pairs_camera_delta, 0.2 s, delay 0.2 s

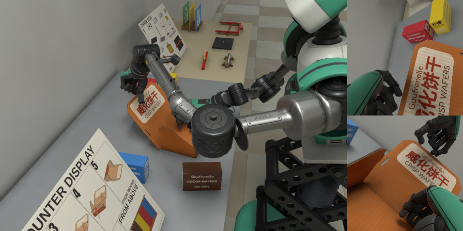R 46 41 1129, -36 74 56, -91 -40 -5, 29, tips 16 25 124, 21 69 125, 4 69 126, -13 69 122, -27 71 109. L -124 -54 1066, -11 89 45, 37 46 -81, 29, tips 16 -16 107, 16 -76 105, 6 -44 74, -10 -41 66, -21 -39 60. Base. Camera 683, -1 -83 -55

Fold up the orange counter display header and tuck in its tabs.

R: position x=-1 y=+11 z=+9 rotation rx=+0.7 ry=+0.3 rz=-0.1 grip=+16 thumb thumb_x=-2 thumb_y=-15 thumb_z=+2 index index_x=+0 index_y=+0 index_z=+0 middle middle_x=+0 middle_y=+0 middle_z=+0 ring ring_x=+0 ring_y=+0 ring_z=+0 little little_x=+0 little_y=+0 little_z=+0 | L: position x=+70 y=-5 z=-41 rotation rx=-1.1 ry=+1.1 rz=-0.6 grip=-1 thumb thumb_x=+0 thumb_y=+0 thumb_z=+0 index index_x=+0 index_y=+0 index_z=+3 middle middle_x=+0 middle_y=+0 middle_z=+0 little little_x=+0 little_y=+0 little_z=+0 | base forward=+0 left=+0 turn_left=+0.0
